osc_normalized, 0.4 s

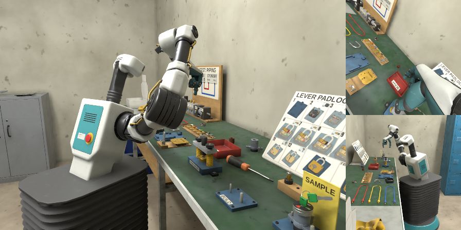R 256 -325 266, 2 5 -100, 97 -25 0, 41, tips 15 9 125, 15 85 126, 6 44 74, -10 40 66, -22 39 59. Base. Camera -550 -878 365, 77 61 -19, 62 -79 -2

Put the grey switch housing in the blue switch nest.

[0.263, -0.171, -0.144, 0.092, -0.032, -0.437, 0.64, 0.001, 0.090, -0.014, 0.001, -0.093, -0.014, 0.000, 0.000, -0.006, 0.000, 0.003, -0.004, 0.000, 0.001, 0.004, 0.000, 0.000, 0.000]
